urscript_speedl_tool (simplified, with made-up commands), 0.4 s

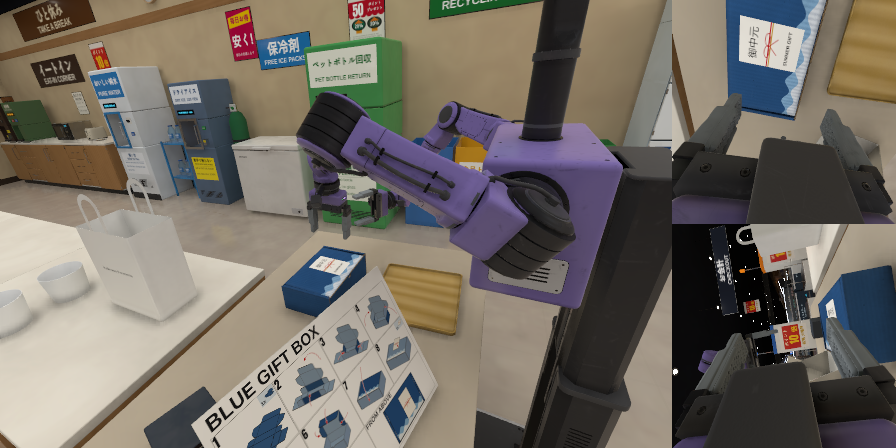R 41 443 1045, -86 0 -50, 0 100 0, 94. L -51 394 800, -4 100 6, 89 6 -46, 94. Base. Camera 637, -4 43 90, 100 9 0

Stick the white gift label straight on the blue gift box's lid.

right: speedl(in_tool([0.005, -0.007, -0.018, 0.00, 0.00, 0.00]), a=5)
right: rq_move(0)
left: speedl(in_tool([-0.027, 0.003, -0.030, 0.00, 0.00, 0.00]), a=5)
left: rq_move(0)
set_base([0.000, 0.000, 0.000])
